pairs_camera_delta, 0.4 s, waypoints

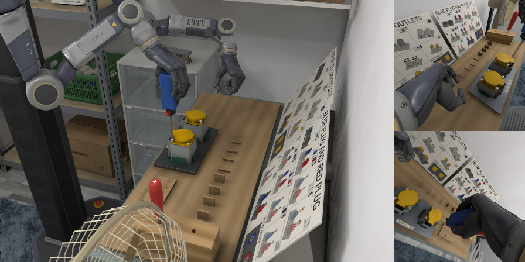R -70 -108 1046, -3 92 39, 95 15 -28, 37, tips 14 20 124, 21 71 125, 4 72 125, -12 73 121, -28 68 109. L 85 -127 1273, -38 90 23, -62 -43 66, 6, tips 18 -32 107, 18 -62 108, 6 -44 74, -10 -40 66, -22 -39 59. Base. Camera 743, -1 -83 -55

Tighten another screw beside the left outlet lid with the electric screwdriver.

R: position x=+0 y=+7 z=+4 rotation rx=+0.0 ry=-0.2 rz=+0.3 grip=-15 thumb thumb_x=+1 thumb_y=+24 thumb_z=-6 index index_x=+0 index_y=-9 index_z=-2 middle middle_x=+0 middle_y=-7 middle_z=-2 ring ring_x=+0 ring_y=-3 ring_z=-1 little little_x=+1 little_y=+0 little_z=+0 | L: position x=+1 y=+0 z=+0 rotation rx=+0.1 ry=+0.0 rz=-0.2 grip=+1 thumb thumb_x=+0 thumb_y=+1 thumb_z=+0 index index_x=+0 index_y=+0 index_z=+0 middle middle_x=+0 middle_y=+0 middle_z=+0 ring ring_x=+0 ring_y=+0 ring_z=+0 little little_x=+0 little_y=+0 little_z=+0 | base forward=+0 left=+0 turn_left=+0.0
